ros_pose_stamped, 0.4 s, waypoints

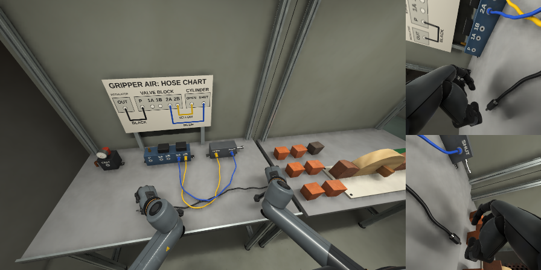R 441 -430 57, 9 -59 -80, 97 -14 21, 15, tips 17 25 107, 26 68 109, 6 44 75, -13 40 67. L 438 193 59, 9 58 -81, -97 -14 -21, 14, tips 17 -25 107, 26 -68 109, 6 -44 75, -13 -40 66. Base. Camera 134 -15 651, 76 -13 -64, -17 -99 0
right_pose: {position: {x: 0.4410, y: -0.4302, z: 0.0571}, orientation: {x: 0.739, y: 0.595, z: -0.160, w: 0.274}}
right_gripper: {position: 0.0146}
right_thumb: {thumb_x: 0.0169, thumb_y: 0.0246, thumb_z: 0.1073}
right_index: {index_x: 0.0259, index_y: 0.0677, index_z: 0.1091}
right_middle: {middle_x: 0.0056, middle_y: 0.0437, middle_z: 0.0748}
right_ring: {ring_x: -0.0131, ring_y: 0.0399, ring_z: 0.0665}
left_pose: {position: {x: 0.4378, y: 0.1926, z: 0.0591}, orientation: {x: -0.740, y: 0.596, z: 0.156, w: 0.269}}
left_gripper: {position: 0.0142}
left_thumb: {thumb_x: 0.0171, thumb_y: -0.0249, thumb_z: 0.1075}
left_index: {index_x: 0.0258, index_y: -0.0676, index_z: 0.1094}
left_middle: {middle_x: 0.0056, middle_y: -0.0436, middle_z: 0.0750}
left_ring: {ring_x: -0.0131, ring_y: -0.0399, ring_z: 0.0663}
base: {forward: 0.0000, left: 0.0000, turn_left: 0.000}

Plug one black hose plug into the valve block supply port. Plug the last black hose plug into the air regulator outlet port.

right_pose: {position: {x: 0.4350, y: -0.4363, z: 0.0563}, orientation: {x: 0.758, y: 0.571, z: -0.169, w: 0.264}}
right_gripper: {position: 0.0147}
right_thumb: {thumb_x: 0.0169, thumb_y: 0.0245, thumb_z: 0.1073}
right_index: {index_x: 0.0261, index_y: 0.0677, index_z: 0.1091}
right_middle: {middle_x: 0.0056, middle_y: 0.0437, middle_z: 0.0741}
right_ring: {ring_x: -0.0132, ring_y: 0.0399, ring_z: 0.0666}
left_pose: {position: {x: 0.4313, y: 0.1997, z: 0.0581}, orientation: {x: -0.755, y: 0.574, z: 0.173, w: 0.263}}
left_gripper: {position: 0.0144}
left_thumb: {thumb_x: 0.0174, thumb_y: -0.0248, thumb_z: 0.1072}
left_index: {index_x: 0.0261, index_y: -0.0676, index_z: 0.1094}
left_middle: {middle_x: 0.0056, middle_y: -0.0436, middle_z: 0.0751}
left_ring: {ring_x: -0.0133, ring_y: -0.0400, ring_z: 0.0656}
base: {forward: -0.0002, left: 0.0000, turn_left: 0.000}
